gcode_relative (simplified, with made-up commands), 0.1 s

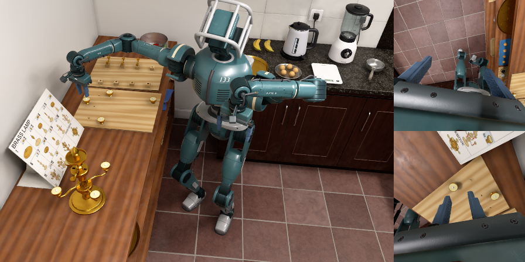R 320 -625 235, -3 0 -100, 1 -100 0, 35. L 384 230 442, 0 0 -100, 0 -100 0, 110. Base. Camera 1371 580 1407, -65 -33 -68, -49 87 4

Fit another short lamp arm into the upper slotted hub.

M100 (base) -6.5 -3.4 -2.4
